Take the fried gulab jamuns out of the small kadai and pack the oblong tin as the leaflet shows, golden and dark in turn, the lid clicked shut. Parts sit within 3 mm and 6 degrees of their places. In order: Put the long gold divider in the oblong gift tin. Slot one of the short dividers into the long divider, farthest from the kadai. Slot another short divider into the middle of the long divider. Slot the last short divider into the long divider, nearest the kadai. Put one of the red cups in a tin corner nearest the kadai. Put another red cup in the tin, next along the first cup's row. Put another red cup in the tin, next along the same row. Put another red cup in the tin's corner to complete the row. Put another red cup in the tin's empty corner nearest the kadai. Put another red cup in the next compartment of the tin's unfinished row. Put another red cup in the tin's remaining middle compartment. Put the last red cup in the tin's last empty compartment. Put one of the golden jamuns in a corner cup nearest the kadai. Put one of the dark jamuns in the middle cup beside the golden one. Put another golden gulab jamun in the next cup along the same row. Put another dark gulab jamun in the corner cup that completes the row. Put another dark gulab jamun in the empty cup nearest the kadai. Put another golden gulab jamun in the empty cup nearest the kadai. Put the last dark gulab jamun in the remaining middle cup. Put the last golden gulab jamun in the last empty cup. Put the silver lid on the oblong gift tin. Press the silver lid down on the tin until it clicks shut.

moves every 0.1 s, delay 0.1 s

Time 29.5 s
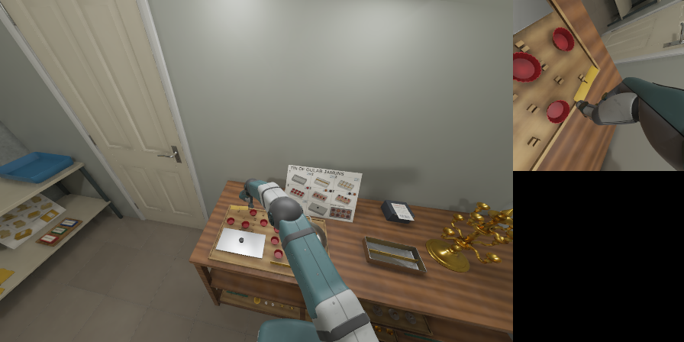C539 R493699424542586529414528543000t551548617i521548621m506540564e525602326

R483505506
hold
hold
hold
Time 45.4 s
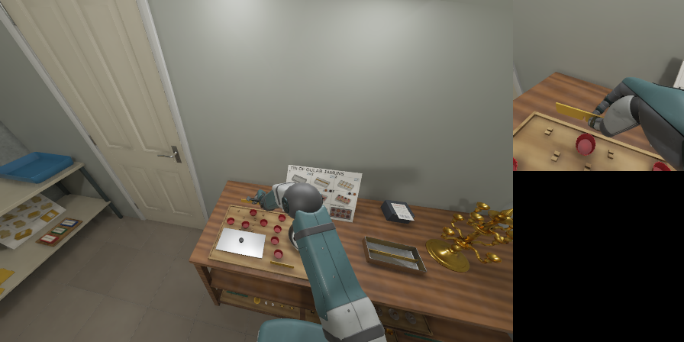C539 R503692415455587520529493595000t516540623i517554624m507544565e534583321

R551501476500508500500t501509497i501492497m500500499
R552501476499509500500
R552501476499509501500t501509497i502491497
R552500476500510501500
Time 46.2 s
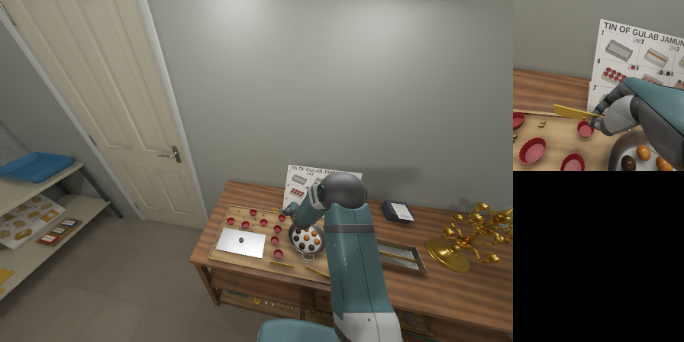C539 R546692395460586532554494584000t516541623i518554625m507545563e553570316

R552500476499511500500
R553500476499511500500
R553501476500512500500
R552500476500512501500
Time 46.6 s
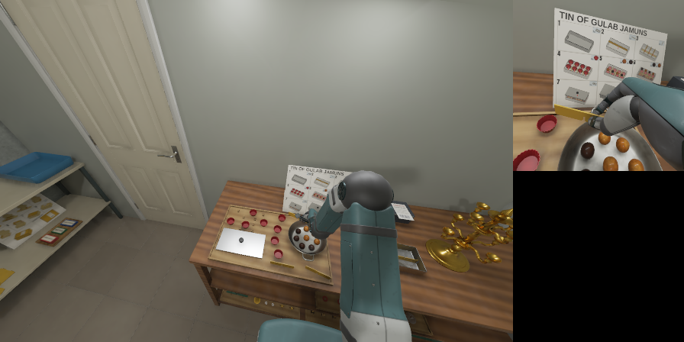C539 R567692386465586537567495574000t516541623i517554625m507545563e564567313

R553500476500513501500
R553500476500513500500
R553500475500513500500
R553501475500513500500
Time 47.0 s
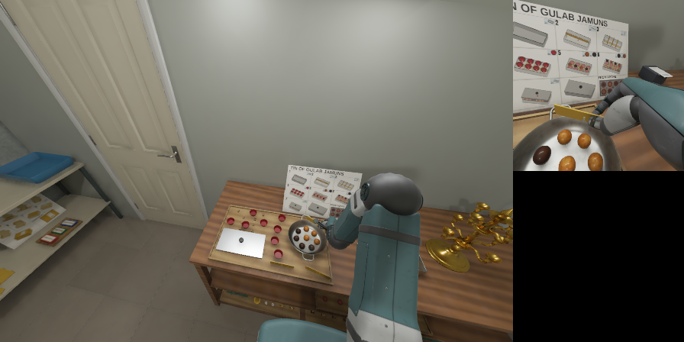C539 R589692376472585544579495561000t516541623i517554625m507545563e574566309

R552502475500513500500
R549511476500512500500
R545522478500511500500
R538533483500509500500
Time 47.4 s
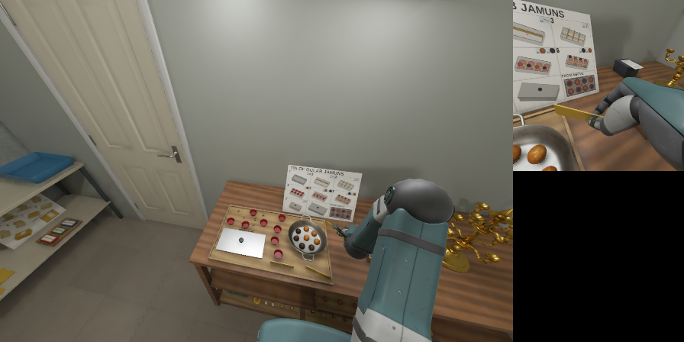C539 R610694366479585548589496545000t516541623i517554625m507545563e585567305

R530538487500507500500
R522535489500505499500
R516527491501504499500
R509515494t502508497i501492497
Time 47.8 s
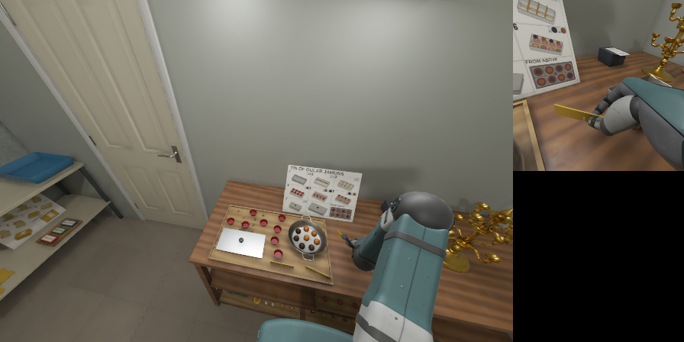C539 R622708361484585550593496536000t516541623i517554625m507545563e596580308

R503506498500501500500t502504499i500496499
R501500499t502502499i500498499
Ri500497499m500500501
Rt501503499
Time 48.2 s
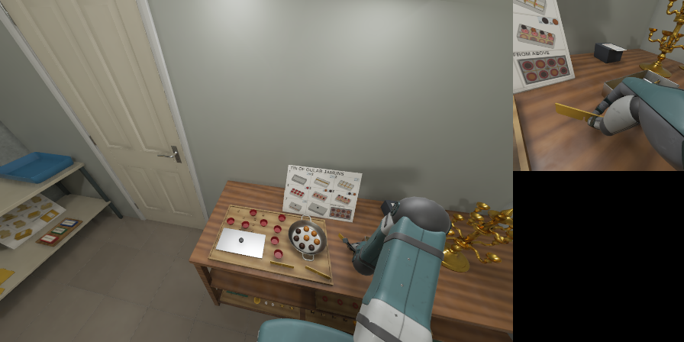C539 R625712359486585551594496534000t516541623i517554625m507545563e598584309

Rm500499502
hold
hold
hold
R500505499500499498500
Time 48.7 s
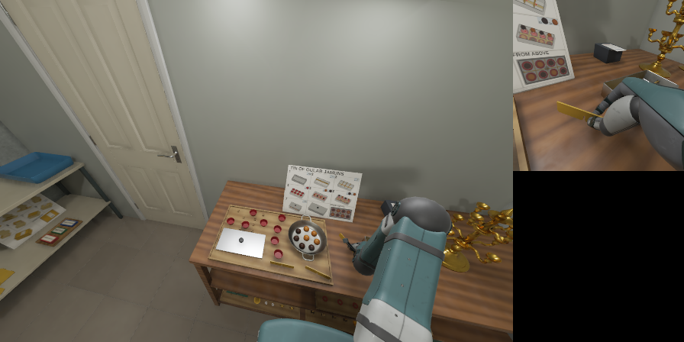C539 R625712359486585551594496534000t516540623i516554625m507544565e598584309

R500510499501498497500
R500512500501499497500
R500511501501499498500
R500509500
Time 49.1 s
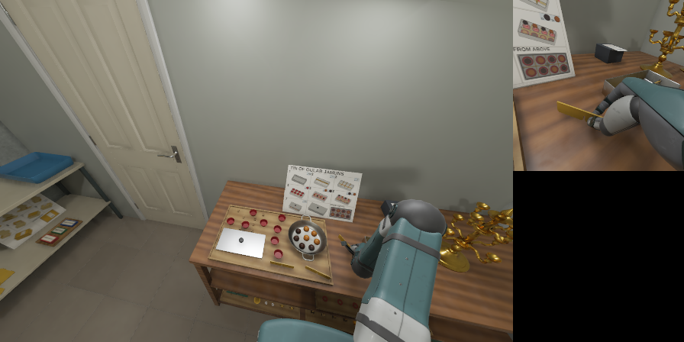C539 R625716359488585552593492535000t516540623i516554625m507544565e599587310

R500507499
R500504499
R500502500t499504499i500496499
Rt499505498i501495498m500501499
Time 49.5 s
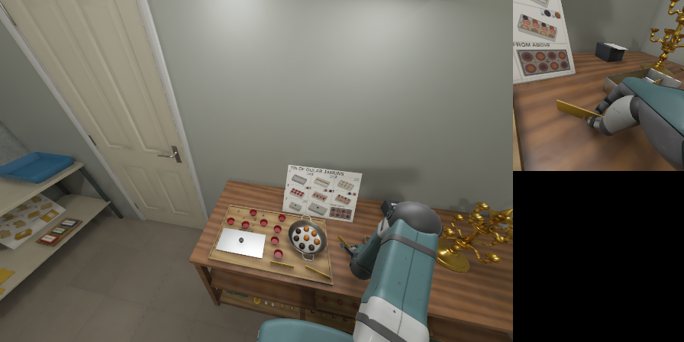C539 R625718359488585552593491536000t517540623i516554625m507544565e600590311

Rt499506498i501493497
Rt500505498i501494498
Rt500502500i500498500m500499500
Rt500499500i500502500m500499501
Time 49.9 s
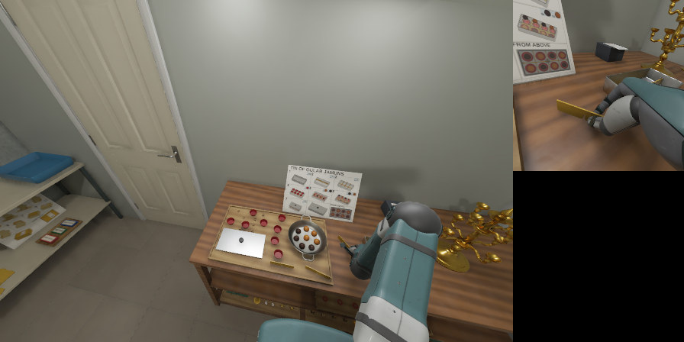C539 R625718359488585552593491536000t517541623i516554625m507545564e600591311

hold
Rt500499500i500501500
hold
hold
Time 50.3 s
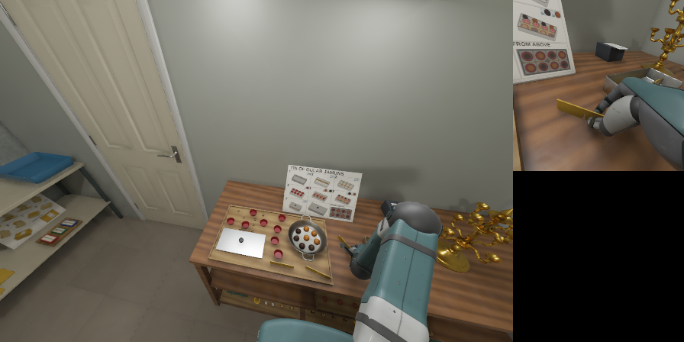C539 R625719359488585552593491536000t517539623i516556625m507544565e600591311

hold
hold
Rt500497500i499503500
hold
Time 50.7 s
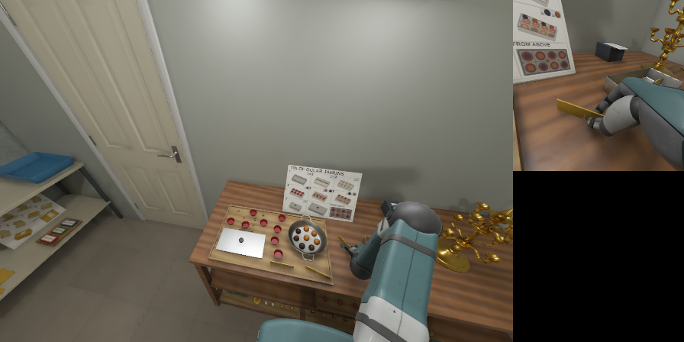C539 R625719359488585552593491536000t517539623i516556625m507544565e600591311

Rt500497500m500500501
Rt499497500i500502500m500498503
Rt499497501i500502500m500498504
Rt499497501m500498504
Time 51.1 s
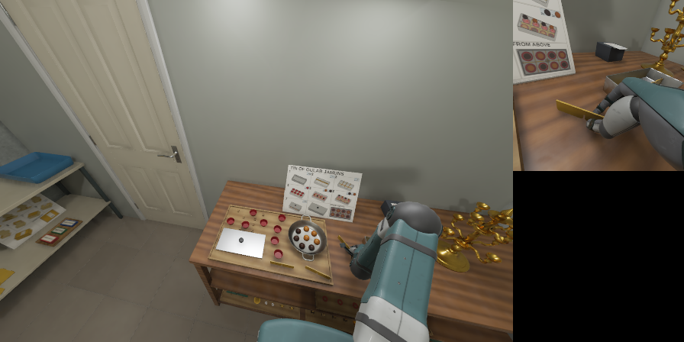C539 R625719359488585552593491536001t516535623i516559625m507543567e600591311

Rm499500502
Rt499499500m499500502
Rm500500502
Rm500500502
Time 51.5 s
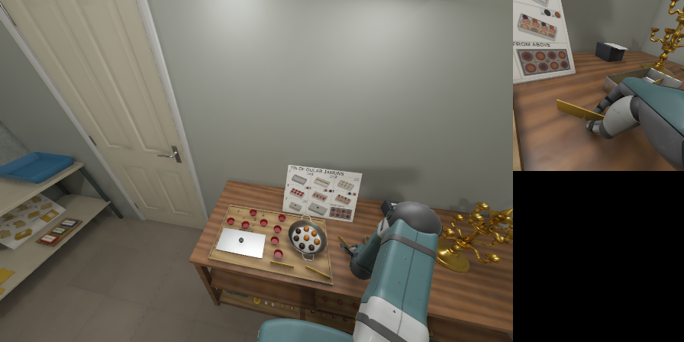C539 R625718359488585552593491536003t516533624i516560625m506542571e600591311

Rm500501502
hold
R500496500t499487500i499511500m500501502
R500487500t499471499i499523500
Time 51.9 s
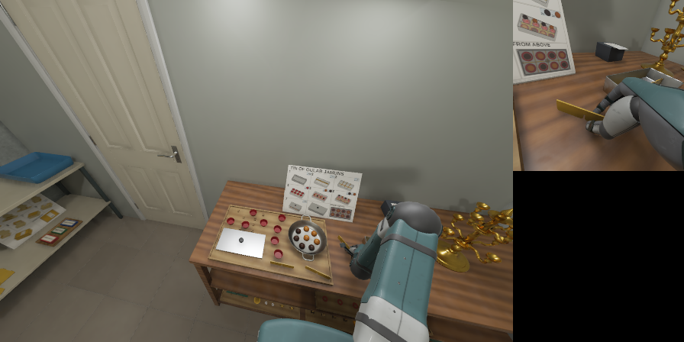C539 R625718359488585552593491536004t515533624i516561625m506543573e600591311

R500475500499499499500t500470499i499528500
R500464500495496498500t500480500
R501461501489492496500t500492500
R502467503482485493500
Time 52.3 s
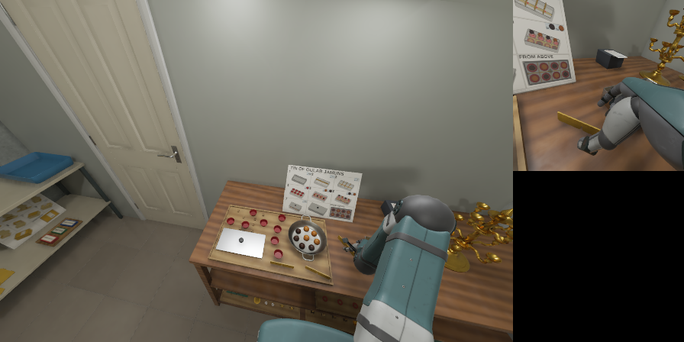C539 R625707359488587547591491540048t515503624i515589625m506543574e598581308

R503477503478479491500
R503484504476476491500
R503490503476475492500
R502494503477474493500t500501500
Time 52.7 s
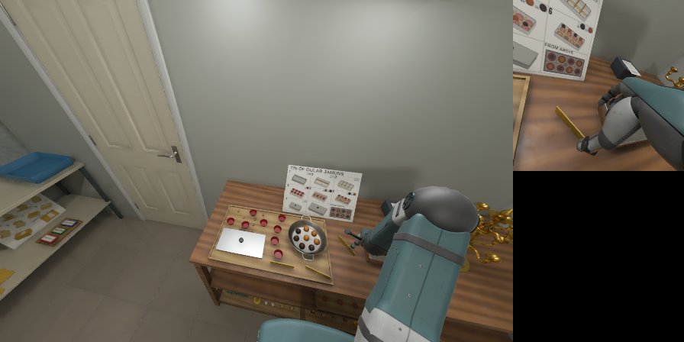C539 R627698359491599514574497567049t515502624i515590625m506543574e592568301

R502498503478473494500
R502501503479472495500
R502504502480471496500
R502506502481470497500
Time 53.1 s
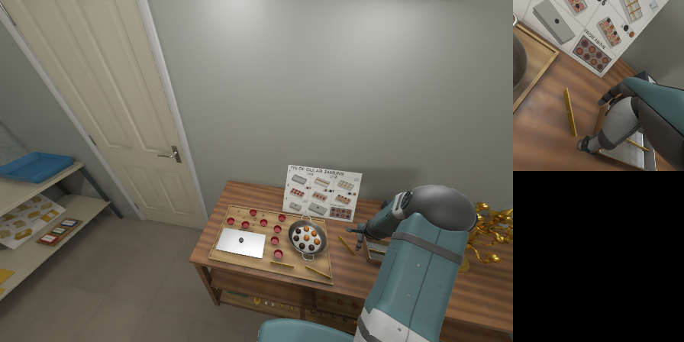C539 R628698359501598480543517589049t515503624i515590625m506543574e591567302

R502509502482471499500
R501511501485474500500
R501511501488477500500
R501509500491481500500
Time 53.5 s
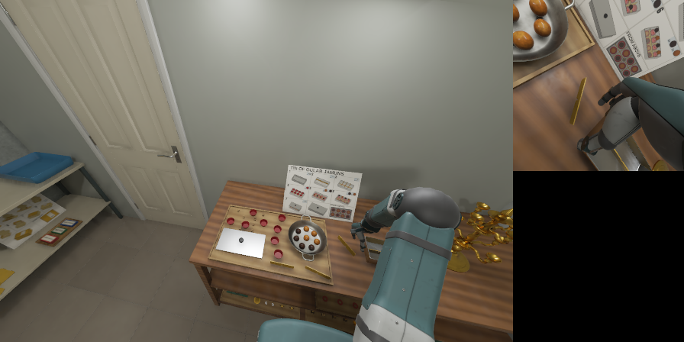C539 R629702358515591460506539592049t515503624i515590625m506543574e592573306

R501506500494487501500
R500503500497494501500
hold
hold
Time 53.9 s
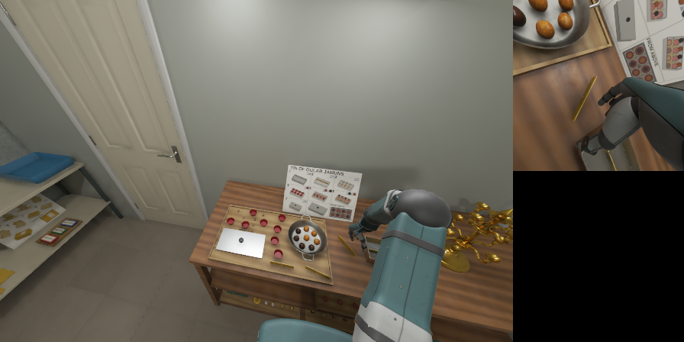C539 R630704358522587456491546588049t515503624i515590625m506543574e593577308

Rt507506500i506496500m499495495
Rt515520500i507484500m499498492
Rt514521500i505484500m499499492
R500500500500500500500t512515500m500500494
Rt510506499
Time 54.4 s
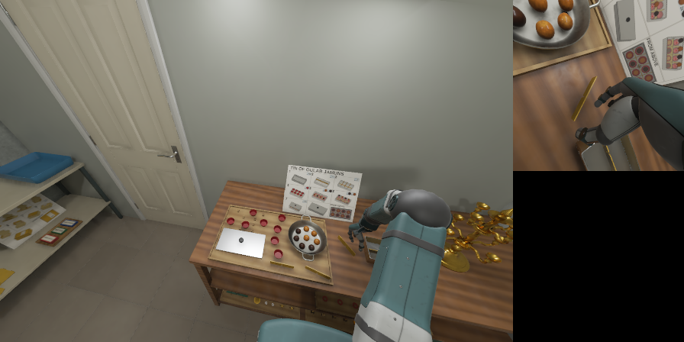C539 R630704358521587456491546588026t527518625i521578625m506541567e593577308

Rt508502499i500499500
Rt508501499
Rt508500498
Rt508500498
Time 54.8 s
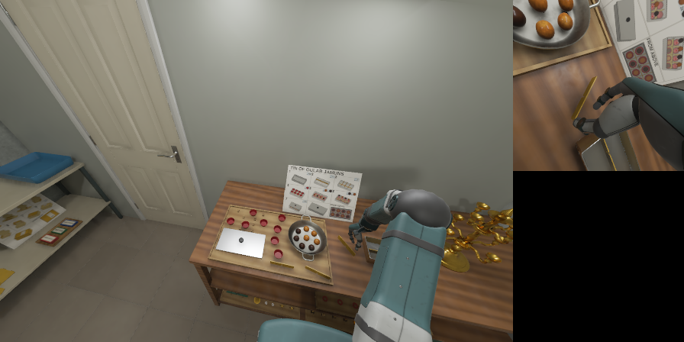C539 R630704358521587456491546588018t538524624i521574625m506540564e593577308

Rt508500498
Rt508500498
Rt508500498
Rt499508500i500492500
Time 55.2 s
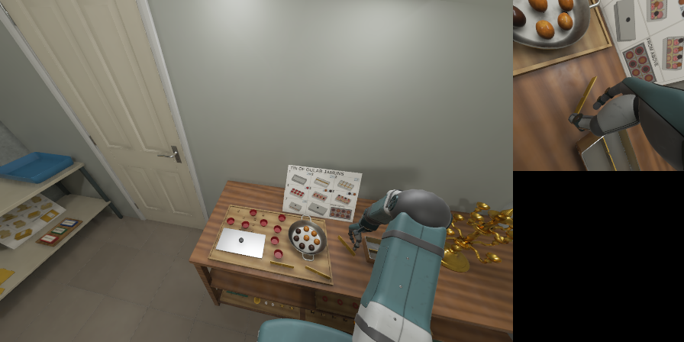C539 R630704358521587456491546588018t548524621i521574625m506540564e593577308

Rt499521497i501490500
Rt498521497i501490500
Rt499519496i500489499
Ri499488498
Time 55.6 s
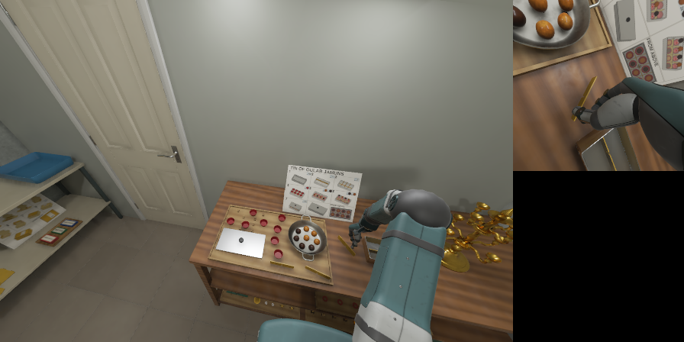C539 R630704358521587456491546588000t549540619i522565625m506540564e593577308

Rt500506498i499488497
Ri499489497
hold
hold
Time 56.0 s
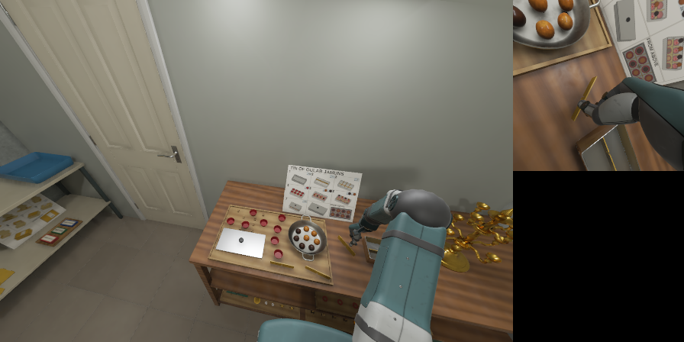C539 R630704358521587456491546588000t549550616i521551623m506540564e593577308

Ri500499499
hold
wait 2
R501511500
R503522500
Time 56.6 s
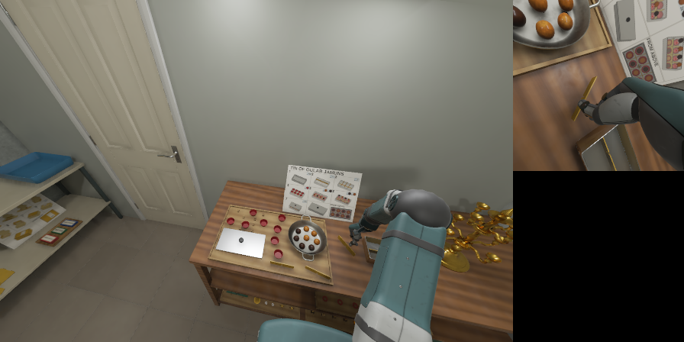C539 R630704358521587456491546588000t549551616i520547621m506540564e593577308

R502527500
R501524500
R499519499
R497514499
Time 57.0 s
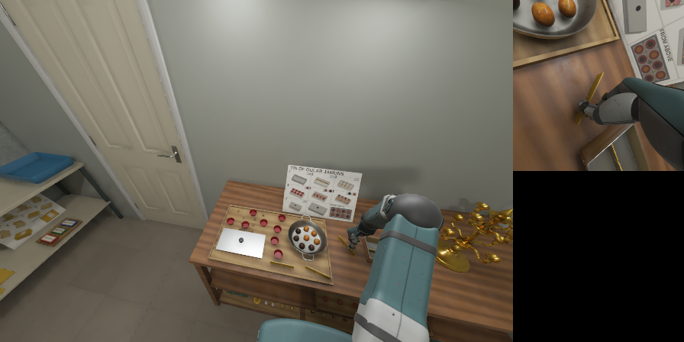C539 R630713358521587456491547588000t549551616i520547621m506540564e595584311

R498508500
R499503500
hold
hold
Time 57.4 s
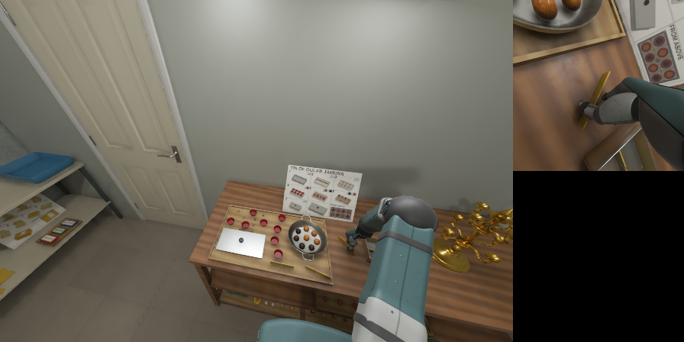C539 R630717358521587456491546588000t549551616i520547621m506540564e596587312

Rt488502502
Rt482502502
Rt483502502
hold
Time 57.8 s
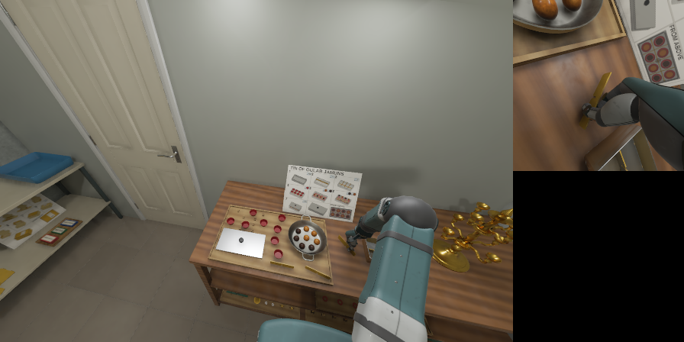C539 R630717358521587456491546588000t537552618i520547621m506540564e596587312

Rt489503498
Rt491503498
Rt493503498i501499500
Rt495504498
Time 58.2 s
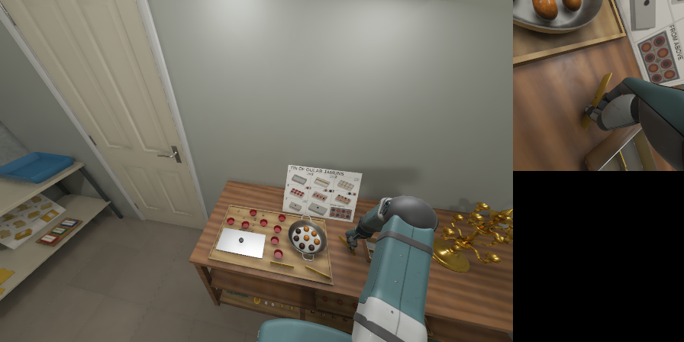C539 R630717358521587456491546588000t534552617i520547621m506540564e596587312

Rt496505499
Rt497506500
hold
hold
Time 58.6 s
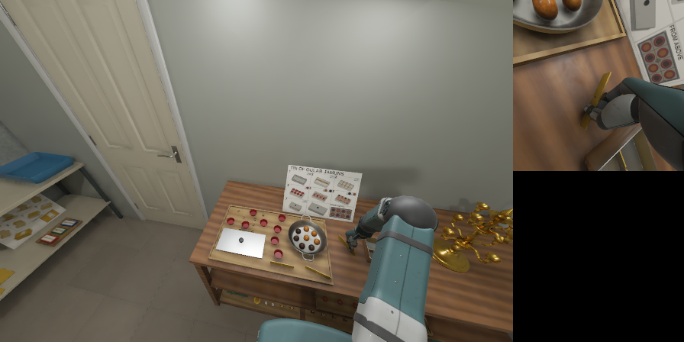C539 R630717358521587456491546588000t536552618i521548622m506540564e596587312

R500499500
R500497500
R500491500
R500484500
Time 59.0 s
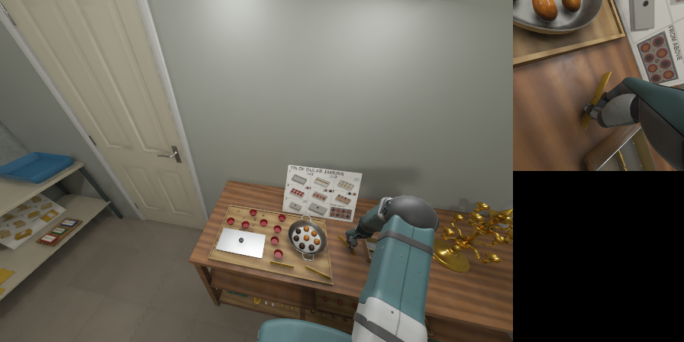C539 R630716358521587456491546588000t536553618i521549622m506540564e596586312

R501474499
R503466499500501500500
R513460496500505501500
R526459492500509501500
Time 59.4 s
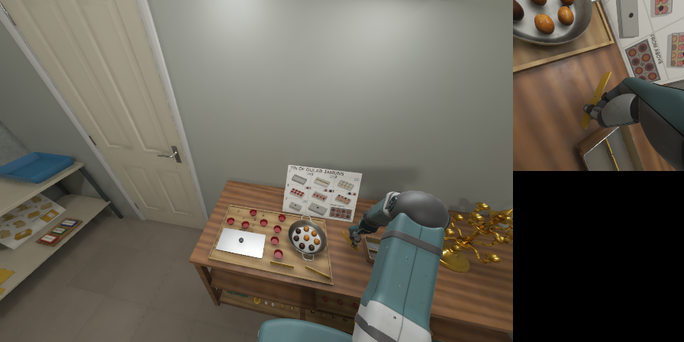C539 R631705358521587456492546588000t536553618i521549622m506540564e594579309

R544470486499513502500
R557484482499517502500
R564494480500519502500
R565499478500518502500
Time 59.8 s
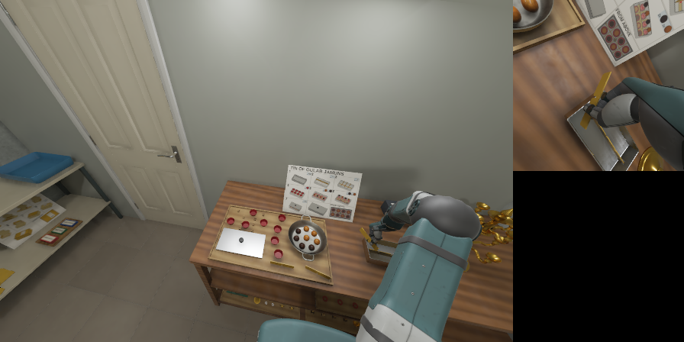C539 R649694352509588453510547588000t536553618i521549622m506540564e600575302

R564501478500518502500
R562504479500517501500
R555509481500514501500
R547514483500512501500
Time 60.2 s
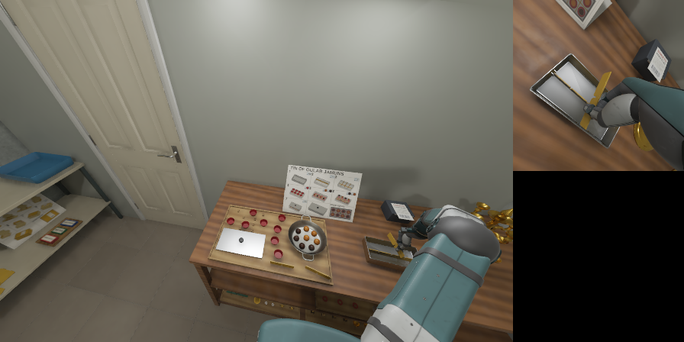C539 R675695343494587452531548582000t536553618i521549622m506540564e613586297

R536516487501509500500
R525515491501506500500
R513509495500503500500
hold
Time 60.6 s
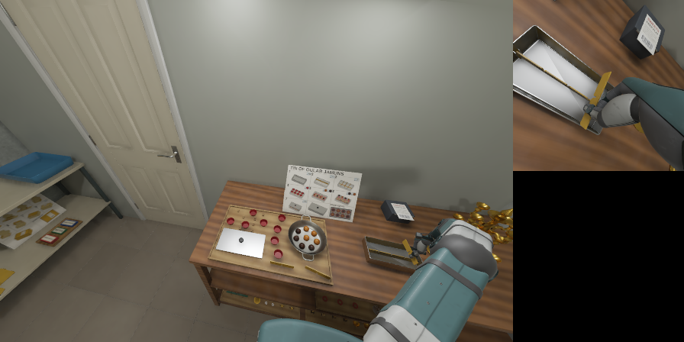C539 R688701338487587453540548578000t536553618i521549622m506540564e621600294

R501500500501500499500
hold
R500500500
R500501500500500500500
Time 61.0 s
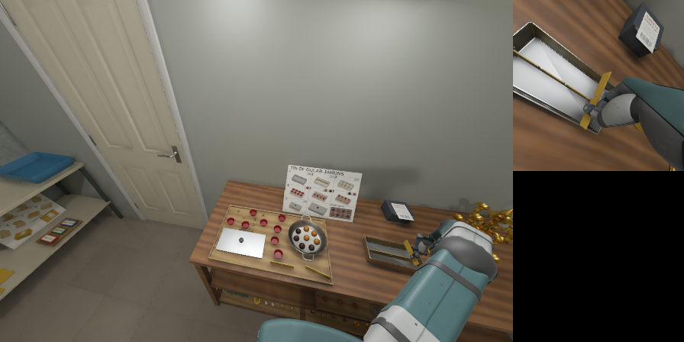C539 R689701338488588453541547578000t536553618i521549622m506540564e622602294

R500506500500502501500
R500511500499504502500
R500514500
R500515500
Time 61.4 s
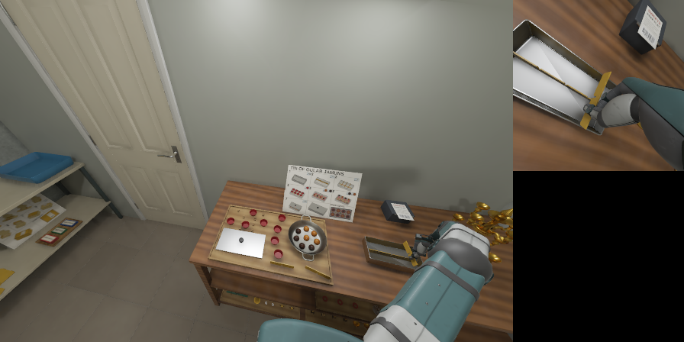C539 R689704338484587453542549576000t536553618i521549622m506540564e622605294

R500515500
R500515500
R500515500
R500515500
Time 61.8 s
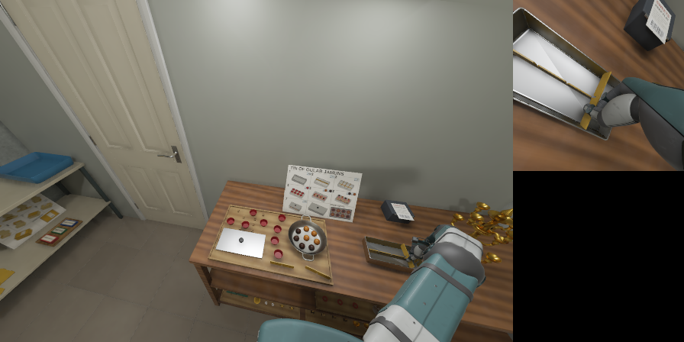C539 R689710338484587453542549576000t536553618i521549622m506540564e623610295

R501513500
R501511499
R501507500
R500502500
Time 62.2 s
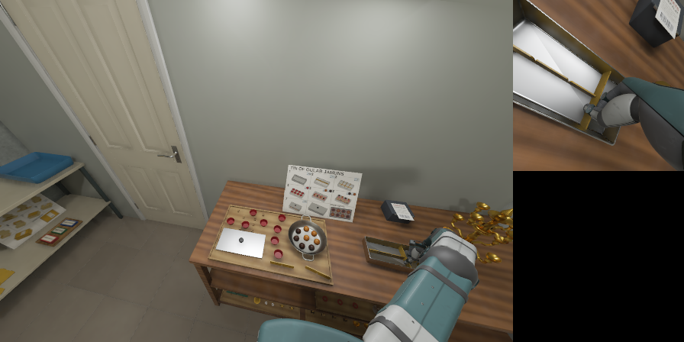C539 R689716338484587453542549576000t537553618i521549622m506540564e623615295

hold
hold
Rt503498501i499498499
Rt510496500i498497498
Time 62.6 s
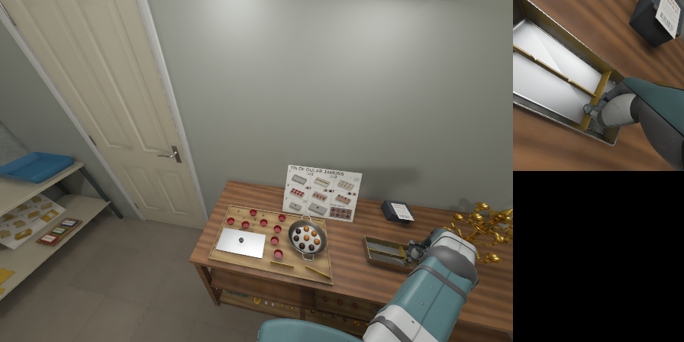C539 R689716338485587453542548577000t537553619i521548622m506540564e623615295

Rt510494500i498496497
Rt510497499
Rt508500497i500501500
Rt506501498i501502502
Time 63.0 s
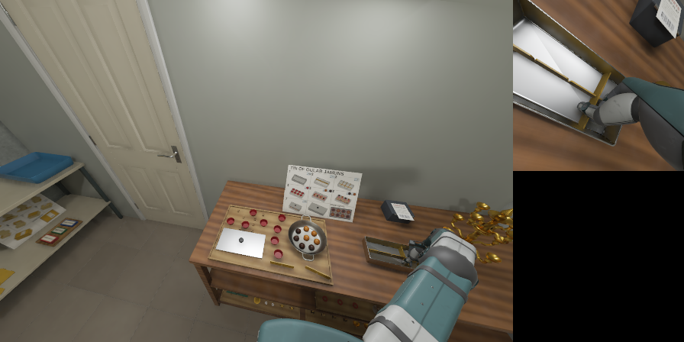C539 R689716338484587453542549576000t548548618i519545619m506540564e623615295

Rt502500499
Ri501501501
Rt499499500
hold
Rt499499500
hold
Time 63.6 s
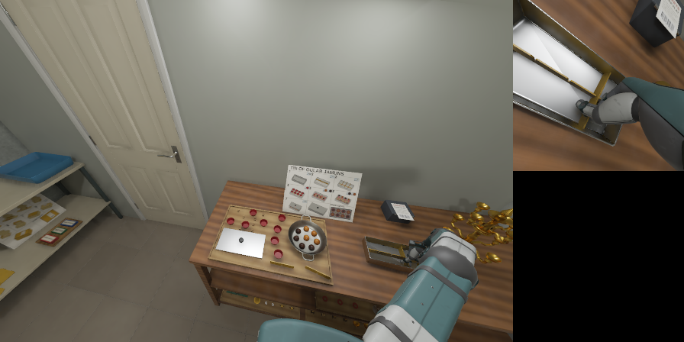C539 R689716338484587453542549576000t551548617i521547621m506540564e623615295

hold
R501500500
R502499500
R502492499500501500500
R501482499
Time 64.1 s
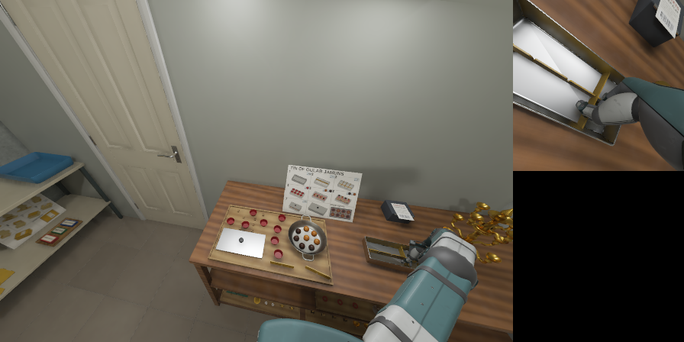C539 R690715338484587453542549576000t551548617i521547621m506540564e623616295

R499470499500500500500
R493463500500498500500
R473465499500492499500
R452472498499486498500
